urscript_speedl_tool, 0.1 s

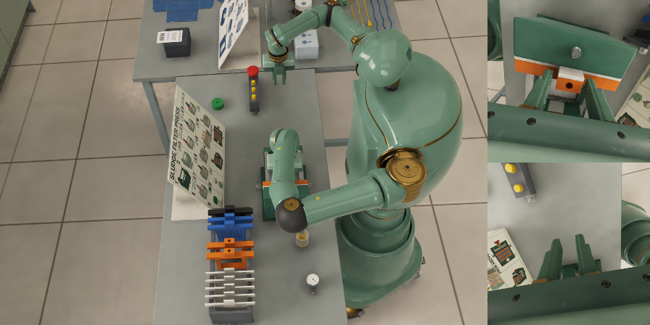R 33 1345 1315, 1 100 1, 100 -1 2, 20. L 34 1415 927, 0 100 0, -100 0 -1, 46. Base. Camera 1584, -6 81 58, 100 7 0

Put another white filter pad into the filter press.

speedl(in_tool([0.000, 0.000, 0.000, 0.00, 0.00, 0.00]), a=5) # right
rq_move(208) # right
speedl(in_tool([0.009, 0.004, -0.087, 0.00, 0.00, 0.00]), a=5) # left
rq_move(149) # left
set_base([0.000, 0.000, 0.00])
